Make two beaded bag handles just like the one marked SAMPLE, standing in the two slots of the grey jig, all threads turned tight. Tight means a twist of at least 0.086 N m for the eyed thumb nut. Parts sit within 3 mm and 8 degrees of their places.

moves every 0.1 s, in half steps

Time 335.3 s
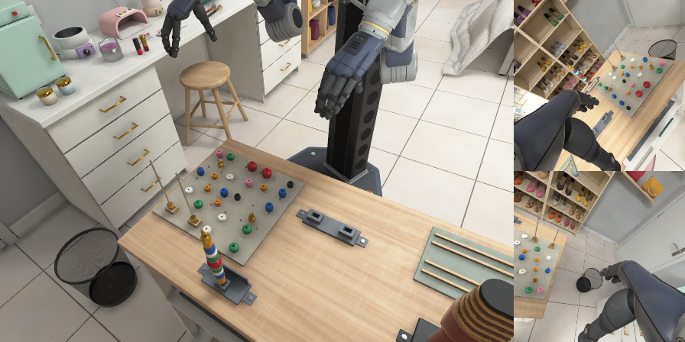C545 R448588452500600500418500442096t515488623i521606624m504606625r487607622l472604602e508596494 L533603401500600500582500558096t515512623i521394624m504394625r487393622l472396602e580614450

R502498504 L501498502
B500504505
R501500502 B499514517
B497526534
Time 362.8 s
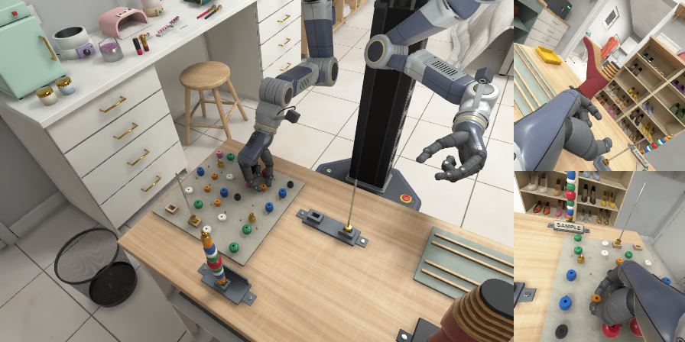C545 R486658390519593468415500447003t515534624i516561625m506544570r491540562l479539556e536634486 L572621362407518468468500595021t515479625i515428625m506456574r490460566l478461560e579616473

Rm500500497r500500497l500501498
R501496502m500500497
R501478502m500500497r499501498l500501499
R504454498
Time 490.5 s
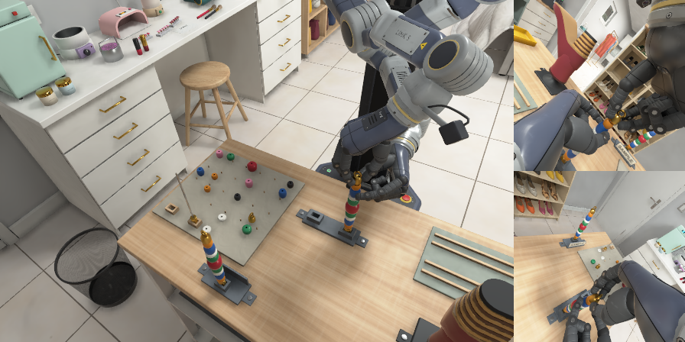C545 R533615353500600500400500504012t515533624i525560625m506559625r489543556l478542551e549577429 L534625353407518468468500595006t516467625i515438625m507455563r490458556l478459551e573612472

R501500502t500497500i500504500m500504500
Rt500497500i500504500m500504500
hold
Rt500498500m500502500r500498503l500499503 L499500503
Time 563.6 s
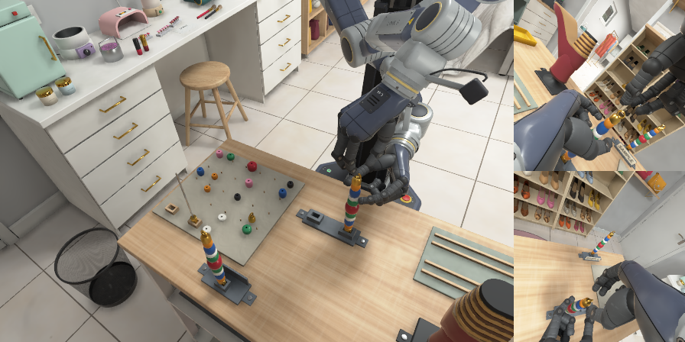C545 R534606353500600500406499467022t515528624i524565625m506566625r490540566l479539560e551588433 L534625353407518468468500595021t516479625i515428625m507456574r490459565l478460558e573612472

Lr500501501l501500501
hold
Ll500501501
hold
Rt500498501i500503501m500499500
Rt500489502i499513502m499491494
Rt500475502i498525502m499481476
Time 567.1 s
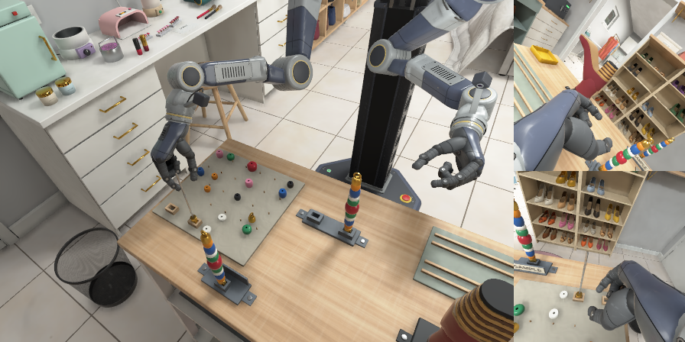C545 R440638377525593472424500435015t515526624i515568625m506543575r490540566l478539560e509613451 L568620357407518468468500595021t516479625i515428625m507456574r490460566l478461560e581619470

R490550461
R508542473
R514526486
hold
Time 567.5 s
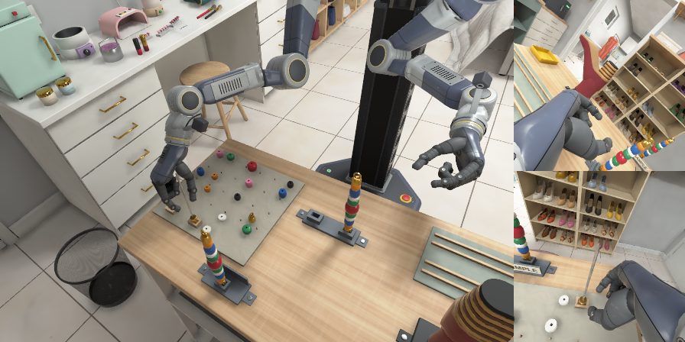C545 R440647370524593472424500435015t515526624i515568625m506543575r490540566l478539560e507611450 L568620357407518468468500595021t516479625i515428625m507456574r490460566l478461560e581619471

hold
hold
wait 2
R504498498 L502500499
hold
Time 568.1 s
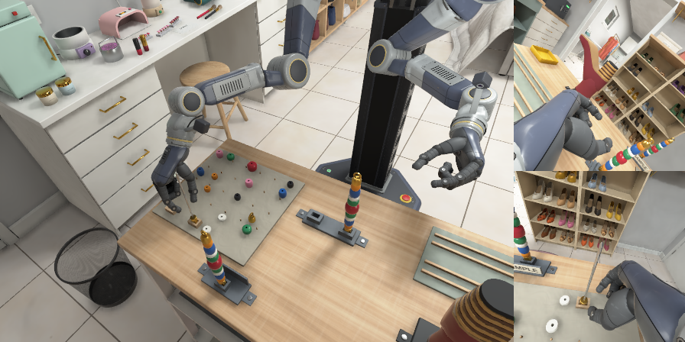C545 R440647370524593471424500435015t515526624i515568625m506543575r490540566l478539560e508612450 L568620356407518468468500595021t516479625i515428625m507456574r490460566l478461560e581619470

hold
R502500499 L503500501
R511512489
R520524479
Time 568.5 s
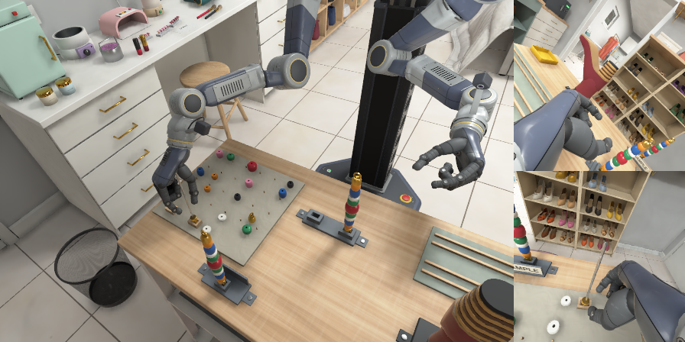C545 R441648369524593471424500435015t515526624i515568625m506543575r490540566l478539560e508612450 L568620356407518468468500595021t516479625i515428625m507456574r490460566l478461560e581619470

R517532482
R508530493
R504518500
hold
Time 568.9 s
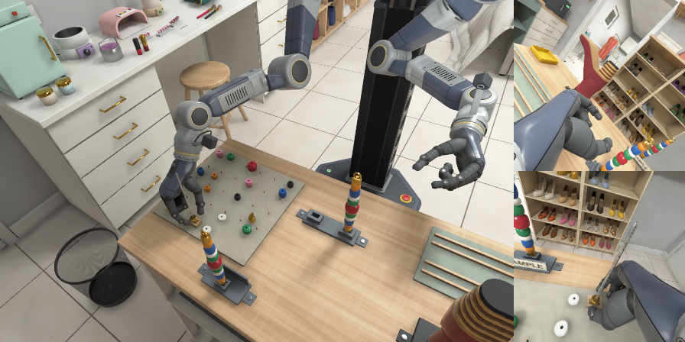C545 R443654366524593472424500435015t515526624i515568625m506543575r490540566l478539560e509612450 L568620356407518468468500595021t516479625i515428625m507456574r490460566l478461560e581619470

R501498502
Rt500504500i500497500
Rt500505500
Rt500505500i500496500
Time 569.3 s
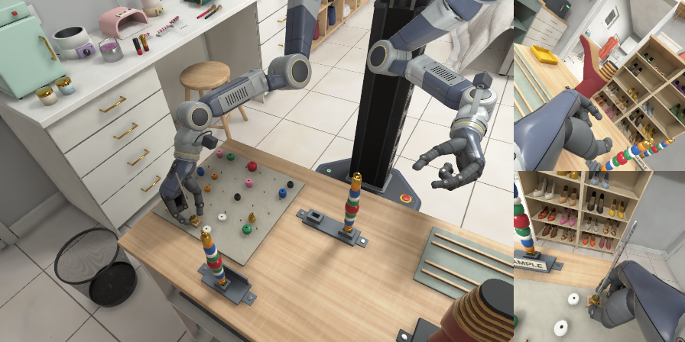C545 R443655366524593471424500435010t515529624i515566625m506543574r490540566l478539560e509612450 L568620356407518468468500595021t516479625i515428625m507456574r490460566l478461560e581619470

Rt500504500i500496500
Rt500504500i500496500
Rt500504500i500496500
Rt500504500i500496500
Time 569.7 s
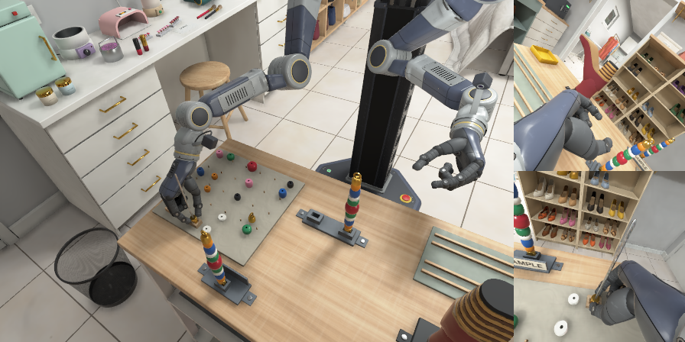C545 R443654366524593471424500435004t515533624i515562625m506543574r490540566l478539560e509612450 L568620356407518468468500595021t516479625i515428625m507456574r490460566l478461560e581619470

Rt499500500i500499500
Rt500504499i501496499m500500499r500500499l501500499
Rt501509497i502492497m500500497r500500497l501500497
Rt501511496i501490496
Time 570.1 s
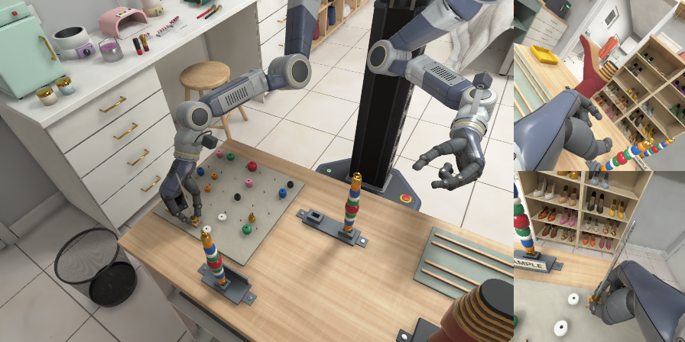C545 R443654366524593471424500435002t515534624i516560625m506544573r490540564l479539558e509612450 L568620356407518468468500595021t516479625i515428625m507456574r490460566l478461560e581619470

Rm500500497r500500497l501500497
Rt501511497i501490497m500500497r500500497l501500497
Rt501509498i501492498m500500497
Rt501506499i501495499m500500497r500500497l500500498
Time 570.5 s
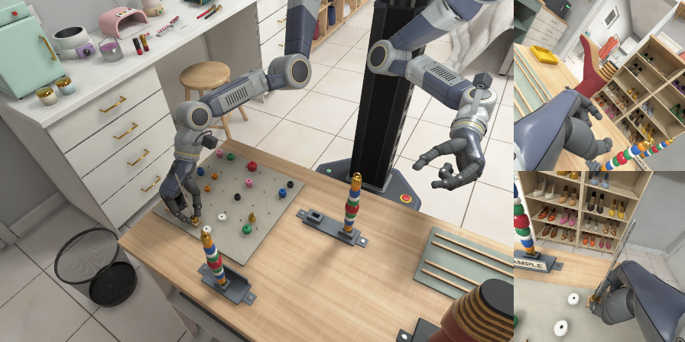C545 R443654366524593471424500435002t515535624i516560625m506544569r490540561l479539555e509612450 L568620356407518468468500595021t516479625i515428625m507456574r490460566l478461560e581619470

R503494501t501504499i501496499m500500497r500501498l500501499
R503478501m500500497
R505456502r499502499l500501500
R523438504r499501500
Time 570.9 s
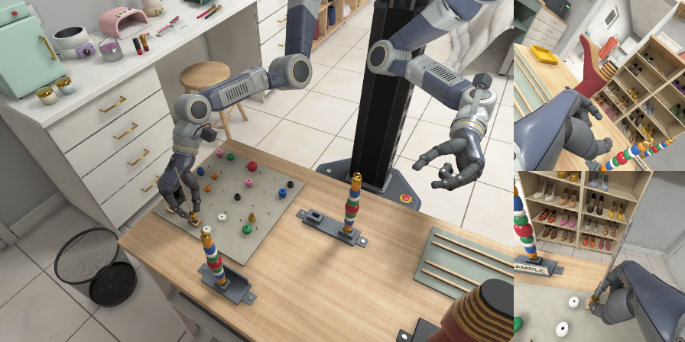C545 R444648367524593471424500435003t515534624i516561625m506544566r490541559l479540554e509612450 L568620356407518468468500595021t516479625i515428625m507456574r490460566l478461560e581619470

R545434505e531506492
R572458507t501506499i500495499m500500501e549520504
R591486511t501507498i501494498e558532520
R598498512t501508498i501492498m500501499r500501499l500501499
